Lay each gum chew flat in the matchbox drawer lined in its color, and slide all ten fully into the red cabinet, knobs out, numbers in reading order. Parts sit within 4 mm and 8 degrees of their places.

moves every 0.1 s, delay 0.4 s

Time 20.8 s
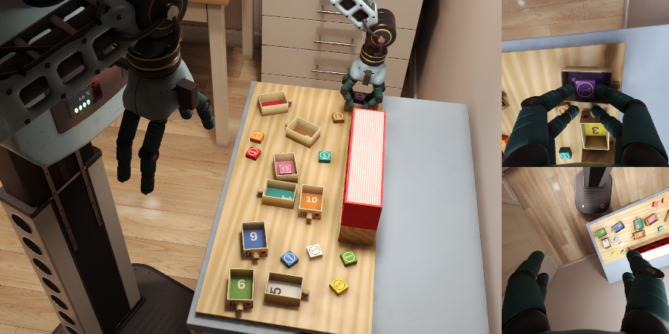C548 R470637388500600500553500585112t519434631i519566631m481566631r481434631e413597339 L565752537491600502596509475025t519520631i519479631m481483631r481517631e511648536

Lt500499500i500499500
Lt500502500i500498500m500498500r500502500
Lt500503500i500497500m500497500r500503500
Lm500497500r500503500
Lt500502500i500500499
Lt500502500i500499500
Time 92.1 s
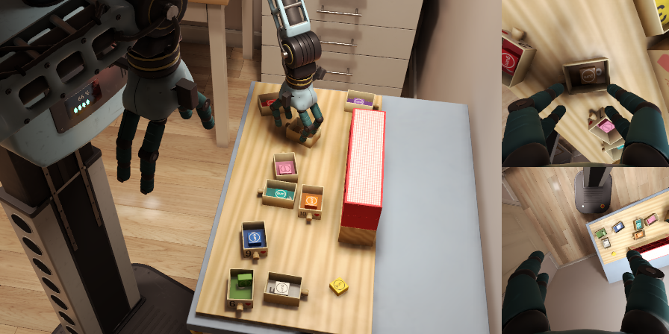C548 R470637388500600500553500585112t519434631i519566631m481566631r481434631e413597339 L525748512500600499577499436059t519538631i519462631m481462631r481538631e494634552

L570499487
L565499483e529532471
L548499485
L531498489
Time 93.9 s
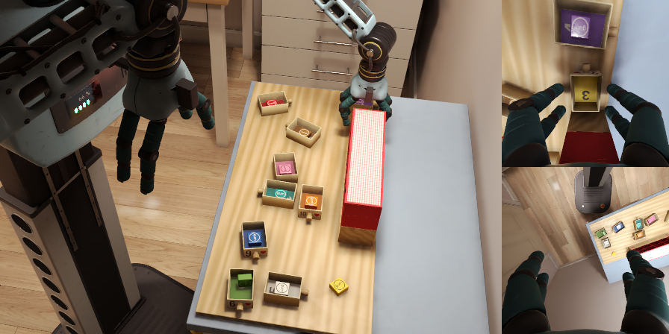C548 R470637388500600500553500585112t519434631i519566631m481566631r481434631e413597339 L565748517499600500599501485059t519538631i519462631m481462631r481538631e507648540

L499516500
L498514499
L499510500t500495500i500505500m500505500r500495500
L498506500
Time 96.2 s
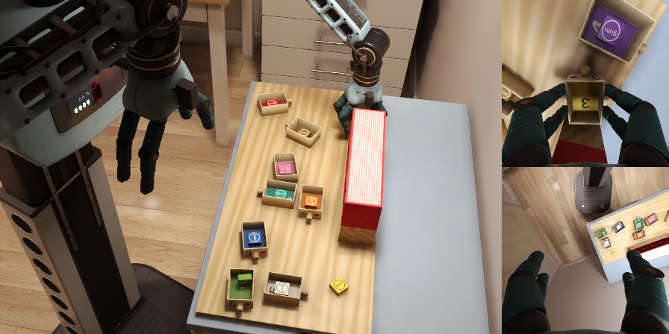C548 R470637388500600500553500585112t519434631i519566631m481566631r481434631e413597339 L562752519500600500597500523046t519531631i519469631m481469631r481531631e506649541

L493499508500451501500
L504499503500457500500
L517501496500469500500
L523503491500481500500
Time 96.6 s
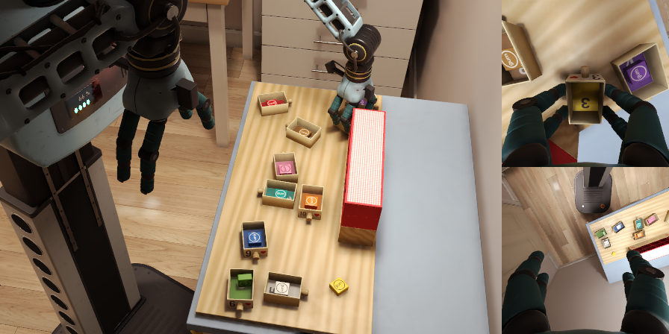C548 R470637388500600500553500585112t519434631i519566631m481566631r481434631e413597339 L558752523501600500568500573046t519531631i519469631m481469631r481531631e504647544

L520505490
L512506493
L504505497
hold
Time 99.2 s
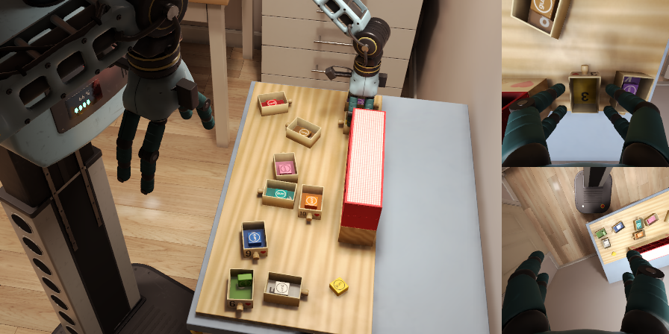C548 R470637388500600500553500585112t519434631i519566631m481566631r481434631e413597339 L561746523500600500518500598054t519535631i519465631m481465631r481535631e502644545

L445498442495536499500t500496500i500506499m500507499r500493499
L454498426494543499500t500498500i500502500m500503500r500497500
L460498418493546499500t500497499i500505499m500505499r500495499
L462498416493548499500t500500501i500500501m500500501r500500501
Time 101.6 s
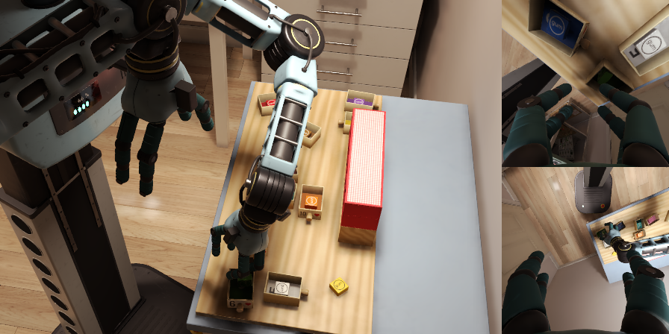C548 R470637388500600500553500585112t519434631i519566631m481566631r481434631e413597339 L487743413468595502551519416038t519527632i519473632m481473631r481527631e517671485

hold
hold
L500500501
hold
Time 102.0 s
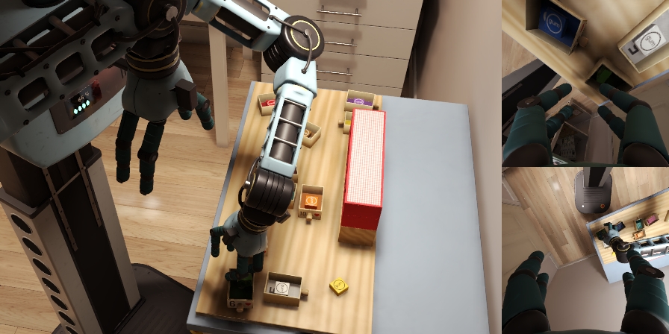C548 R470637388500600500553500585112t519434631i519566631m481566631r481434631e413597339 L487743413468595502551519416038t519527632i519473632m481473631r481527631e517671485

L500500501
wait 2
L499505501
L499511501
L499514501
L499514501
L499510501
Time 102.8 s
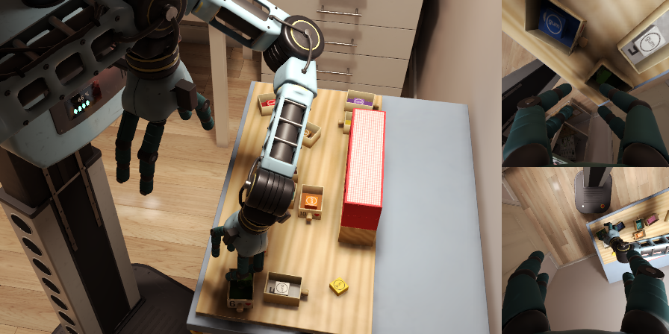C548 R470637388500600500553500585112t519434631i519566631m481566631r481434631e413597339 L487743413468595502551519416038t519527632i519473632m481473631r481527631e517671485

L499507501
L499504500
L498503498t500501500
L498503496
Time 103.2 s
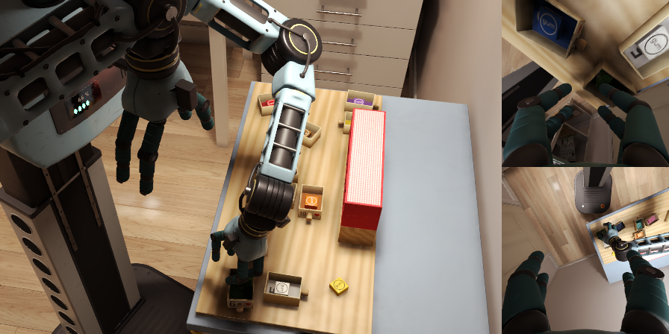C548 R470637388500600500553500585112t519434631i519566631m481566631r481434631e413597339 L487747413468595502551519416037t519526631i519473632m481473631r481527631e516672484

L497502494
L497502493t500504500
L497502492t500505501
L497503492
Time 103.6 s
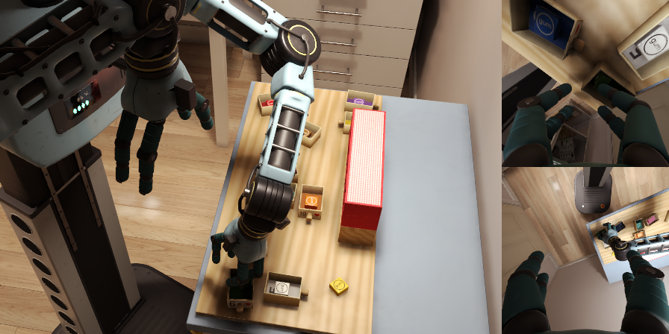C548 R470637388500600500553500585112t519434631i519566631m481566631r481434631e413597339 L487748412469595501551518416035t519524630i519473632m481473631r481527631e515672484

L497504491t500505502
L498503492t500502501
L498501493t500499500
L499498496
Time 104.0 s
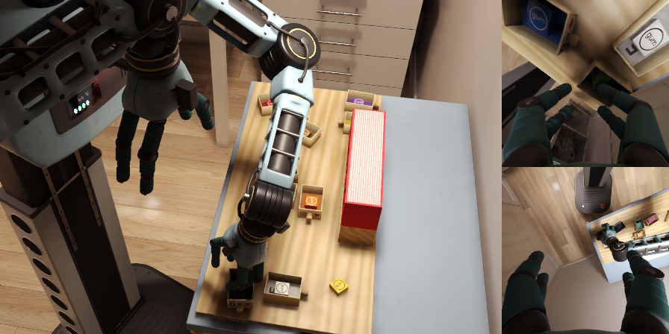C548 R470637388500600500553500585112t519434631i519566631m481566631r481434631e413597339 L487748410469595501551518416036t519525630i519473632m481473631r481527631e515673482

L499493497
L499485499
L499479499t500499500
L499482500
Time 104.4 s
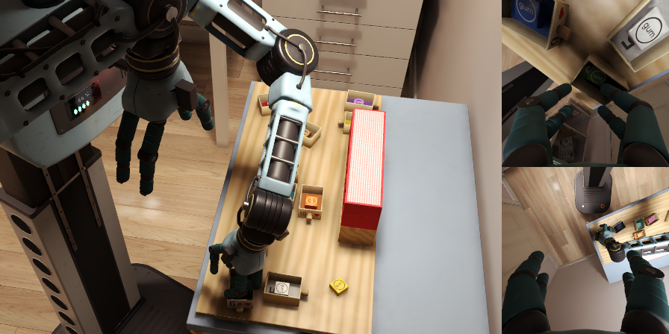C548 R470637388500600500553500585112t519434631i519566631m481566631r481434631e413597339 L486749407468595502551519416039t519528631i519473632m481473631r481527631e514673479

hold
hold
hold
hold
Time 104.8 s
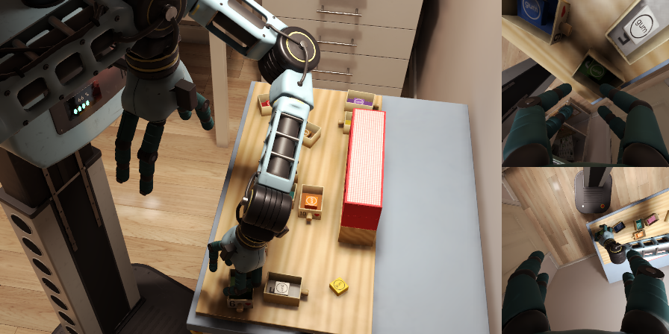C548 R470637388500600500553500585112t519434631i519566631m481566631r481434631e413597339 L486744407468595501551518416038t519527631i519473632m481473631r481527631e515672479

L503500501500500499500
L510501501500500498500
L526502501500499495500
L543504500500499492500
L559505500499499488500
L569506499499499486500
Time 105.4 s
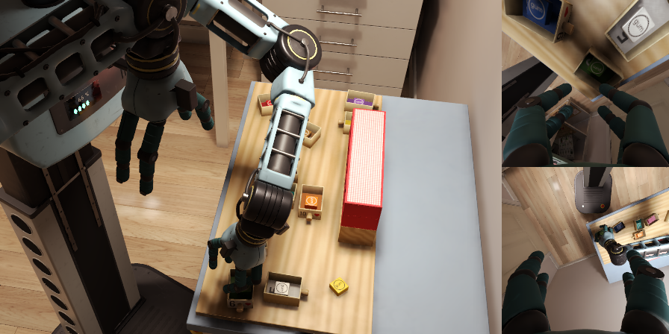C548 R470637388500600500553500585112t519434631i519566631m481566631r481434631e413597339 L486743406468595502551519416037t519527631i519473632m481473631r481527631e515671479

L575506499499499485500
L576506499499498485500
L573506499499498485500
L565506500499499486500
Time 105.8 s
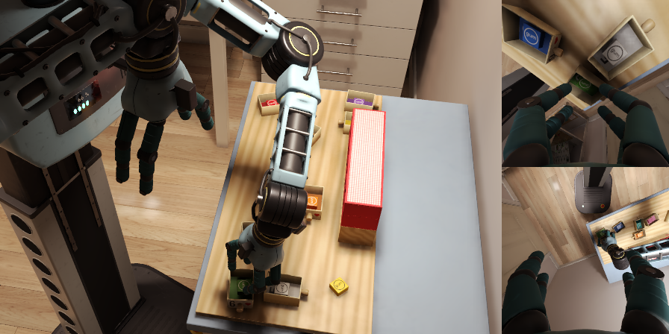C548 R470637388500600500553500585112t519434631i519566631m481566631r481434631e413597339 L498744406475597501553515416037t519527631i519473632m481473631r481527631e516669479

L548504500500499489500
L531502500
L515500500
L506500500
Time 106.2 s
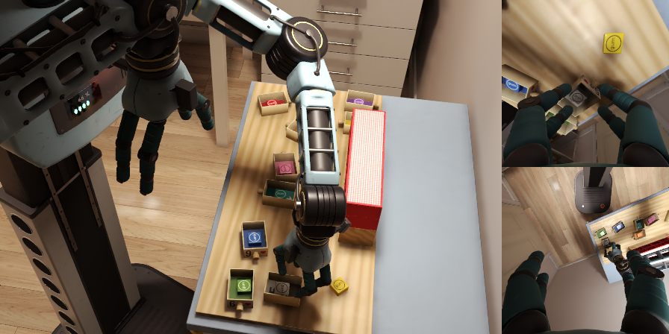C548 R470637388500600500553500585112t519434631i519566631m481566631r481434631e413597339 L523747406490600500556506417037t519527631i519473632m481473631r481527631e518666477

hold
L500500501499500499500
hold
L499499501
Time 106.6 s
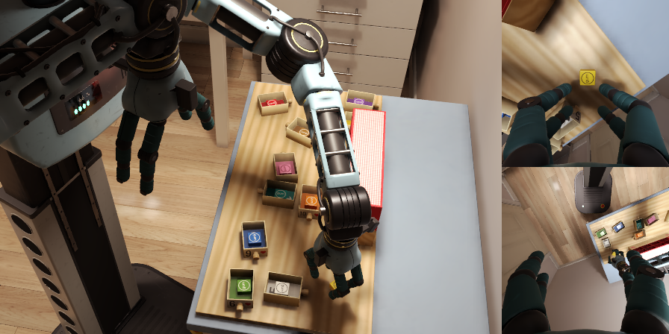C548 R470637388500600500553500585112t519434631i519566631m481566631r481434631e413597339 L536748406499600501557501418037t519527631i519473632m481473631r481527631e517665475

hold
hold
L499506501
L499513501
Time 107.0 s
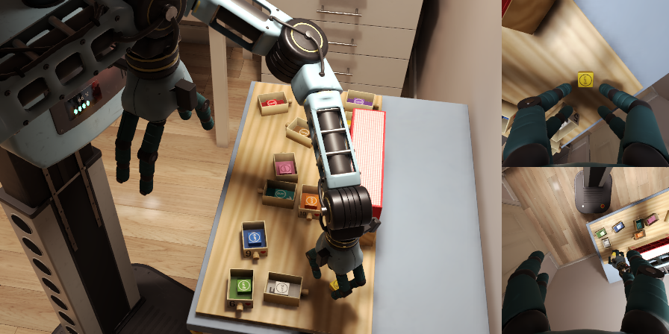C548 R470637388500600500553500585112t519434631i519566631m481566631r481434631e413597339 L537748406500600500557500418037t519527631i519473632m481473631r481527631e517665475

L499520501
L499522501
L499520501
L498516501t500495500i500506499m500504500r500496500
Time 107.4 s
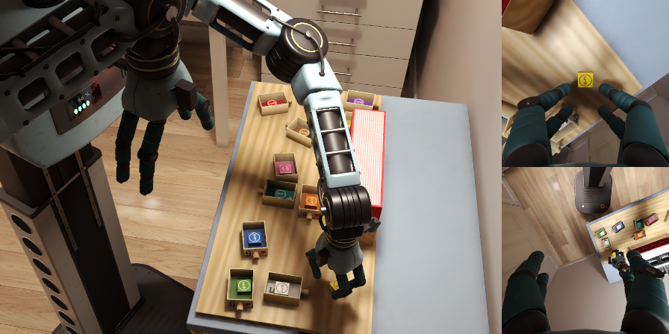C548 R470637388500600500553500585112t519434631i519566631m481566631r481434631e413597339 L537750406500600500557500418037t519527631i519473632m481473631r481527631e517666474

hold
L499504501t500495500i500506499m500504500r500496500
Lt500495500i500505500m500504500r500496500
Lm500504500r500496500
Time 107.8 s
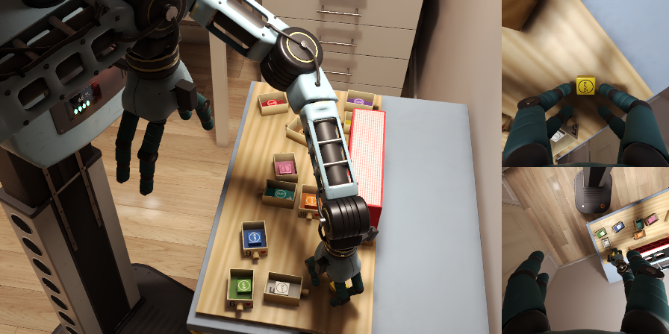C548 R470637388500600500553500585112t519434631i519566631m481566631r481434631e413597339 L536756406500600500557500418036t519526631i519474632m481474631r481527631e514669472

Lt500500499i500499500m500504500r500496500
Lt500497499i500503499m500502500r500498500
Lt500495499i500507498m500504499r500496499
L499498501
L499493501
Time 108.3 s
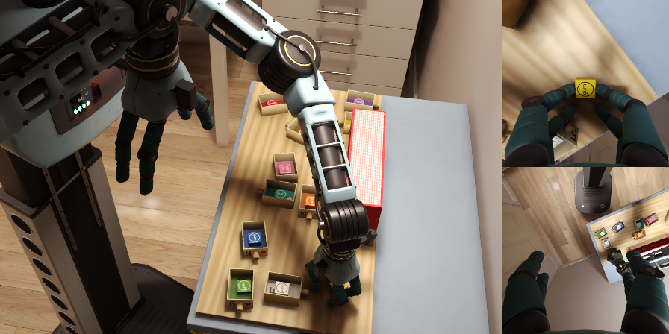C548 R470637388500600500553500585112t519434631i519566631m481566631r481434631e413597339 L536757406500600500557500418025t519520632i519479631m481479631r481521631e514669472

L499487501
L499478501
L498471502
L494471509500498500500
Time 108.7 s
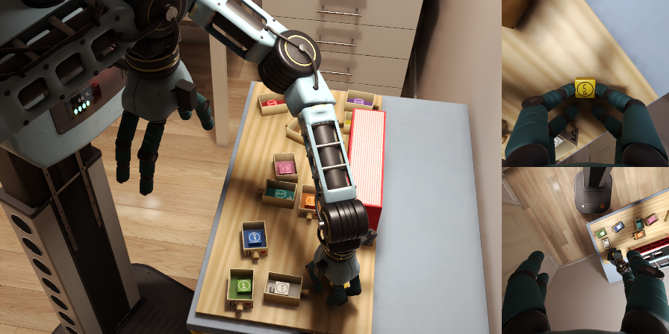C548 R470637388500600500553500585112t519434631i519566631m481566631r481434631e413597339 L536757406500600500557500418024t519520631i519479631m481483630r481517630e514669472

L488476518500496500500
L479485535500493500500
L471493550500490500500
L466498562500488500500
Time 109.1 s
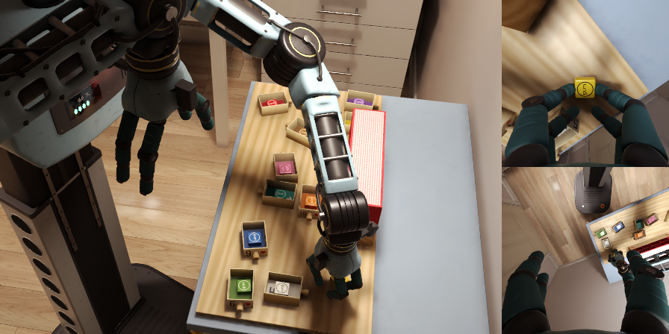C548 R470637388500600500553500585112t519434631i519566631m481566631r481434631e413597339 L536751406500600500557500418024t519520631i519479631m481484630r481517630e516667474

L464500569499487500500
L467500573499486500500
L470500575499486500500
L476500576500486500500
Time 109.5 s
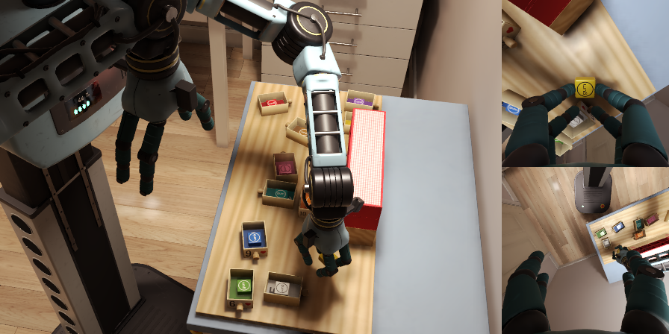C548 R470637388500600500553500585112t519434631i519566631m481566631r481434631e413597339 L530746417501600499563499423024t519520631i519479631m481484630r481517630e520664486

L481501578500486500500
L487501579500486500500
L494500580500486500500
L501500580500486499500
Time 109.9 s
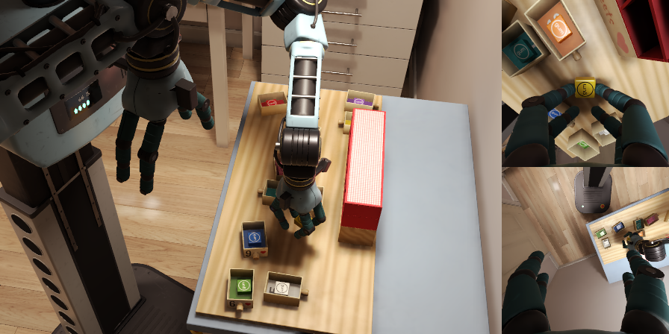C548 R470637388500600500553500585112t519434631i519566631m481566631r481434631e413597339 L520746440503600498574496433024t519520631i519479631m481484630r481517630e519662509

L509500579500486499500
L516500577500486499500
L523499576500487499500
L531499573500487499500
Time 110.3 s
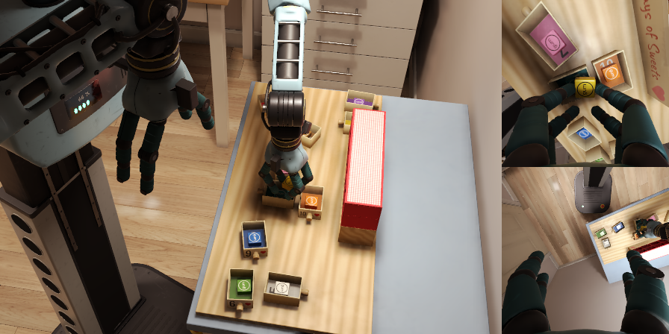C548 R470637388500600500553500585112t519434631i519566631m481566631r481434631e413597339 L516746468504600497585495447024t519520631i519479631m481484630r481517630e509652536

L537499571500486499500
L544499567501486499500
L549499563501486498500
L558499553501487498500
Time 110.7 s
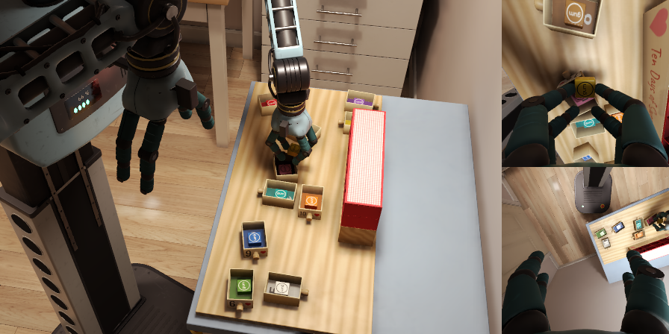C548 R470637388500600500553500585112t519434631i519566631m481566631r481434631e413597339 L521746490505600497591494459024t519520631i519479631m481484630r481517630e501643546

L566499540500489498500
L568498520500492498500
L564498504500495498500
L548498494
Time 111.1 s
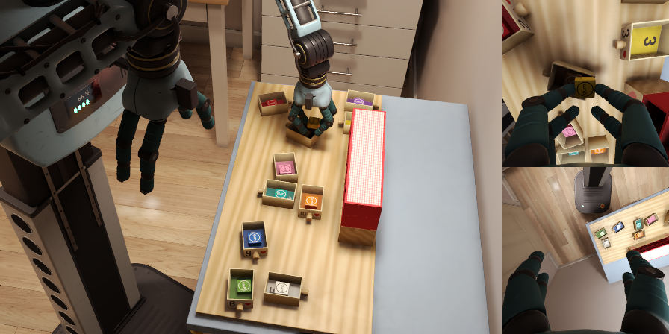C548 R470637388500600500553500585112t519434631i519566631m481566631r481434631e413597339 L536746512506600498596493474024t519520631i519479631m481484630r481517630e495637551

L530499492
L514499494
hold
hold
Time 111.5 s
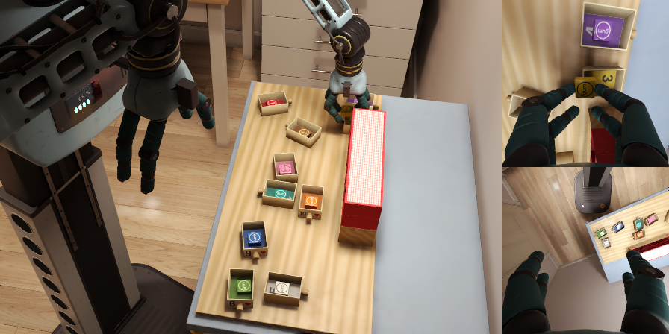C548 R470637388500600500553500585112t519434631i519566631m481566631r481434631e413597339 L557746519508600499598492482024t519520631i519479631m481484630r481517630e500641548

hold
hold
hold
hold
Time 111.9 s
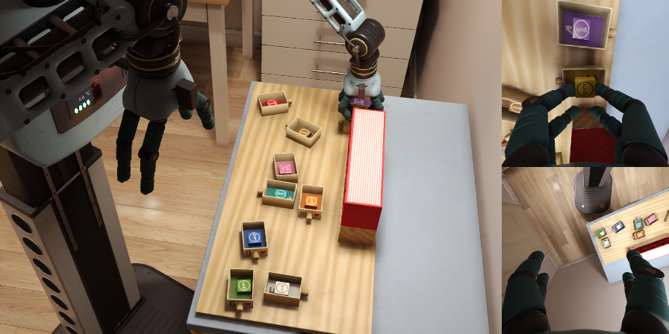C548 R470637388500600500553500585112t519434631i519566631m481566631r481434631e413597339 L563746518508600499598492483024t519520631i519479631m481484630r481517630e503644544

L498498499
L498498499
hold
hold
L499503499
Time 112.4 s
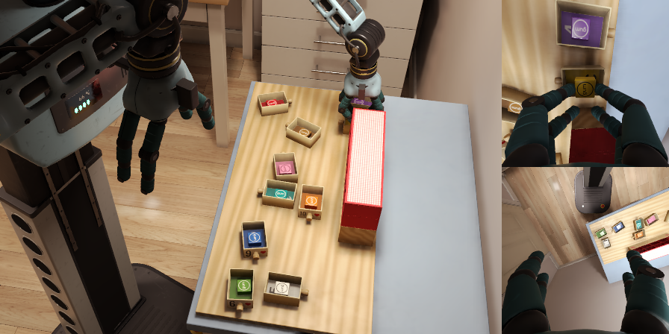C548 R470637388500600500553500585112t519434631i519566631m481566631r481434631e413597339 L563746518509600499598491483024t519520631i519479631m481484630r481517630e503644544

L499508499
L499513499
L499514500
L498513500
L499509500
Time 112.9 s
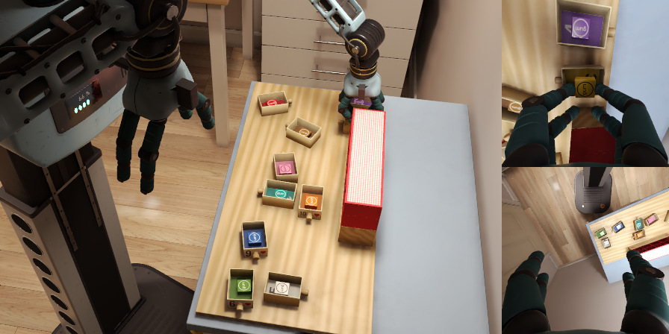C548 R470637388500600500553500585112t519434631i519566631m481566631r481434631e413597339 L563746517509600499598491483024t519520631i519479631m481484630r481517630e503644544

L499505500
hold
hold
hold
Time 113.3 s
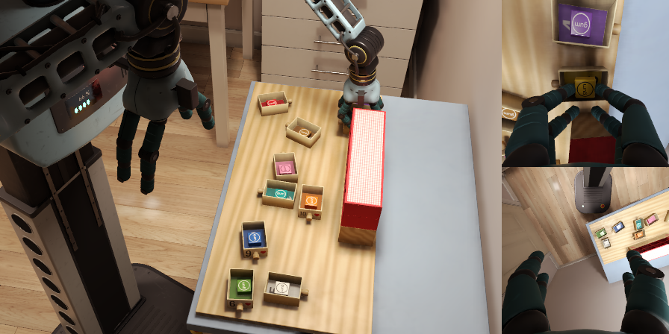C548 R470637388500600500553500585112t519434631i519566631m481566631r481434631e413597339 L563751517508600499598492483024t519520631i519479631m481484630r481517630e505647543

Lt500497499i500505499
Lt500499500i500502500
Lt500501500i500499500m500499500r500501500
Lt500503500i500497500m500496500r500504500
Lt500503500i500497500
hold
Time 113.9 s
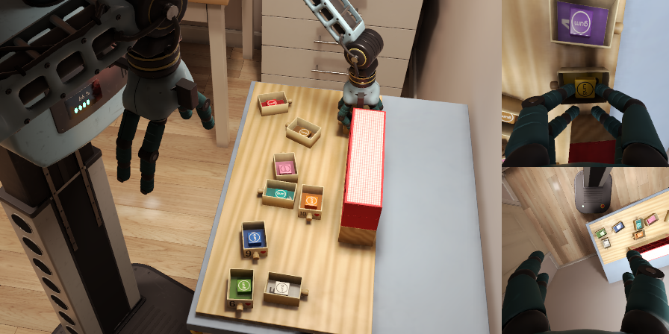C548 R470637388500600500553500585112t519434631i519566631m481566631r481434631e413597339 L563752517509600499598491483024t519520631i519479631m481484630r481517630e505647542

Lt500502500i500500499m500497501r500502501
hold
hold
L498495499m500499500
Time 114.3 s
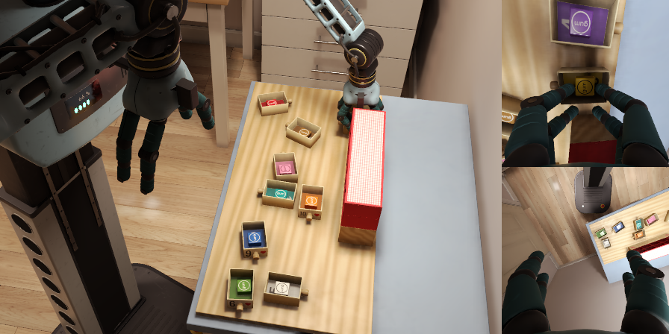C548 R470637388500600500553500585112t519434631i519566631m481566631r481434631e413597339 L563752517509600499598491483029t519522631i519477631m481481630r481519630e505647542

L498490499i500500501
L497483500r500501500
L493480501t500505500i500494501m500493500r500507500
L481483505t500512499i500488500m500487500r500514500
L466490509t500511500
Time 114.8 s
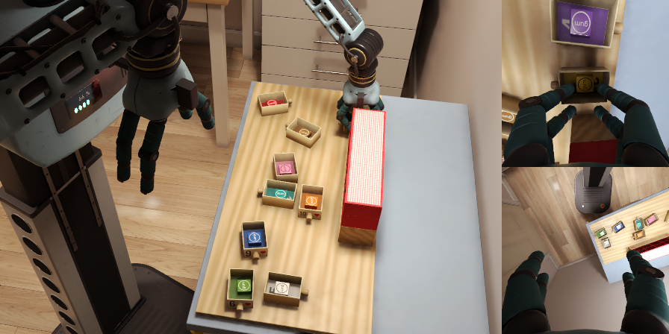C548 R470637388500600500553500585112t519434631i519566631m481566631r481434631e413597339 L563752517509600499598491483031t519524631i519477630m481478631r481521631e505647542

L448496514m500491500
L435498514
L430499504500499501500
L432499487
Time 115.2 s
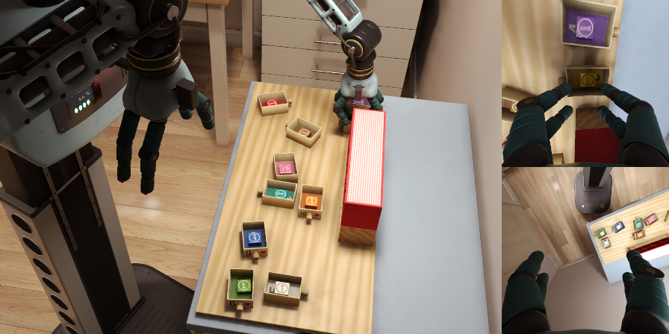C548 R470637388500600500553500585112t519434631i519566631m481566631r481434631e413597339 L560746518509600499598491483045t519531631i519470631m481471631r481529631e503644545

L443500464501498502500
L455500445502498502500
L465501431503498502500
L471500426503498501500
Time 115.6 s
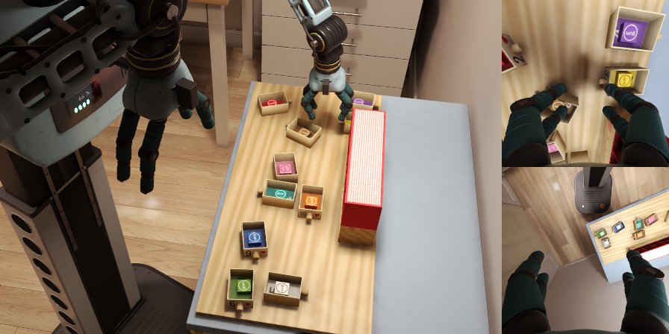C548 R470637388500600500553500585112t519434631i519566631m481566631r481434631e413597339 L541746521509600500598491483054t519536631i519465631m481465631r481535631e495635551

L473500424503498501500
L474499423502498501500
L474499423502498501500e532543460
L473499423503497501500e533543452
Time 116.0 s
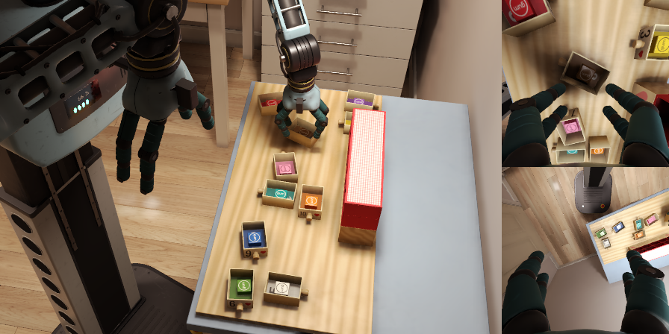C548 R470637388500600500553500585112t519434631i519566631m481566631r481434631e413597339 L526746504508600502599493485055t519536631i519465631m481465631r481535631e495636551

L474499423503497501500
L474500423503498501500
L474500423503498501500
L473499424503498501500
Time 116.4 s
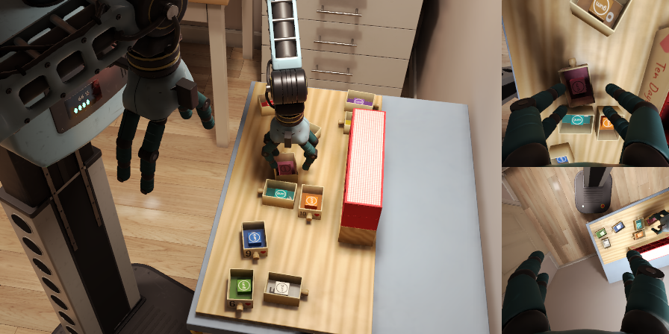C548 R470637388500600500553500585112t519434631i519566631m481566631r481434631e413597339 L517746477506600506599495488055t519536631i519465631m481465631r481535631e507652539

L473499424503498501500
L473499424502498501500
L473499423502498501500
L473499424502498501500e491517420
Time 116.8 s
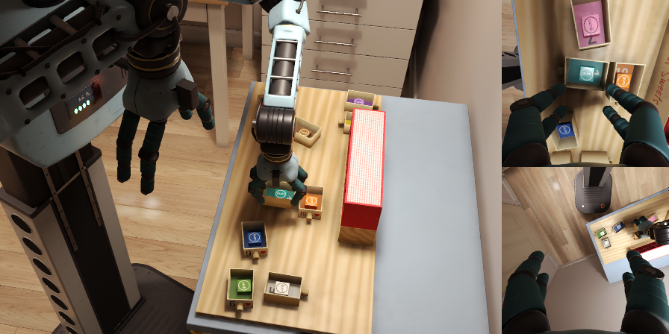C548 R470637388500600500553500585112t519434631i519566631m481566631r481434631e413597339 L511746455505599510599496490055t519536631i519465631m481465631r481535631e514663523

L474499424502498501500
L474499425502498501500
L475499429502498501500
L477499437501498500500
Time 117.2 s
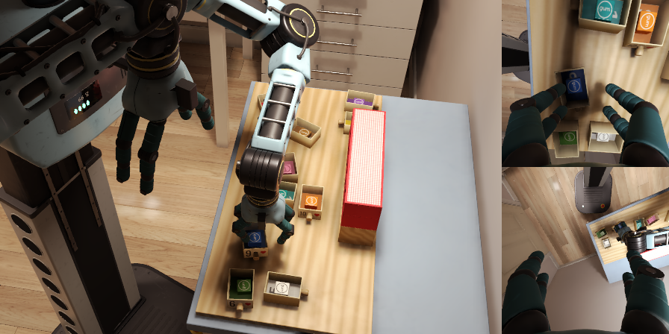C548 R470637388500600500553500585112t519434631i519566631m481566631r481434631e413597339 L503746430503599514600498493055t519536631i519465631m481465631r481535631e515673499

L483499453500498500500
L489499470
hold
L498500496499500500500
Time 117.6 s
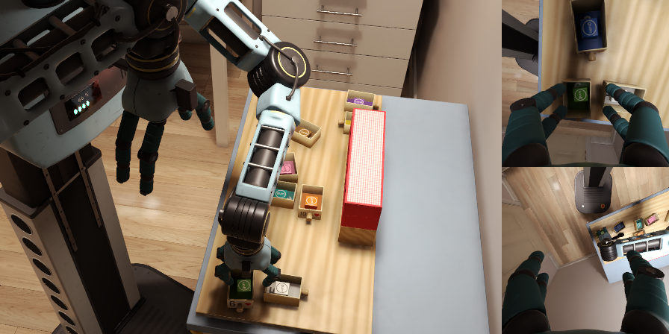C548 R470637388500600500553500585112t519434631i519566631m481566631r481434631e413597339 L495746406501598517600500495055t519536631i519465631m481465631r481535631e510676473

L500500500
hold
hold
hold
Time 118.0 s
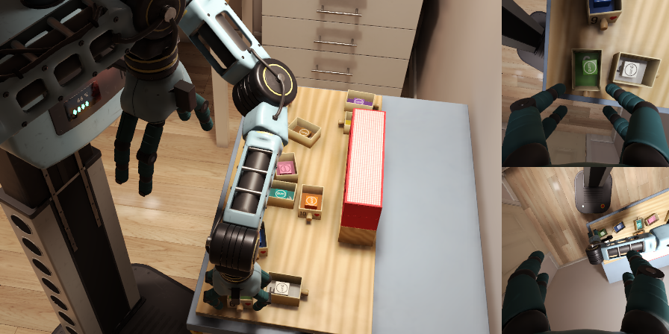C548 R470637388500600500553500585112t519434631i519566631m481566631r481434631e413597339 L491746396500598518600500497055t519536631i519465631m481465631r481535631e503676460

hold
L500500502
L501500503
hold
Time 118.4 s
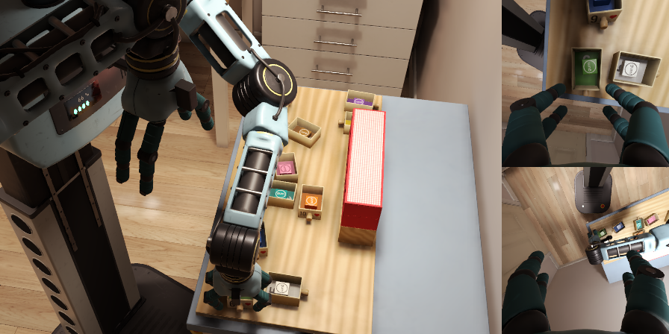C548 R470637388500600500553500585112t519434631i519566631m481566631r481434631e413597339 L491746395500598518600500496055t519536631i519465631m481465631r481535631e503676460

hold
hold
L500505502
L500511502500501500500
L499517502
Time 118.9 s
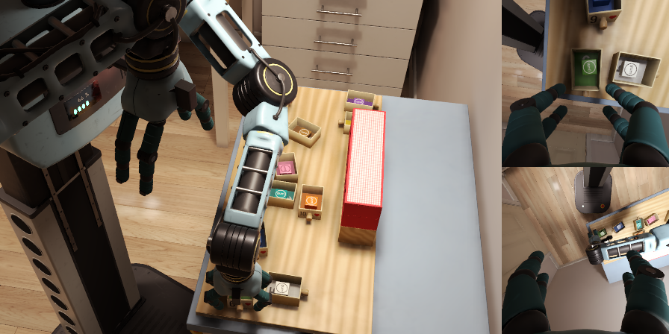C548 R470637388500600500553500585112t519434631i519566631m481566631r481434631e413597339 L491747396500598517600500496055t519536631i519465631m481465631r481535631e503676460

L499519501
L499517501
L499513501
L500508501
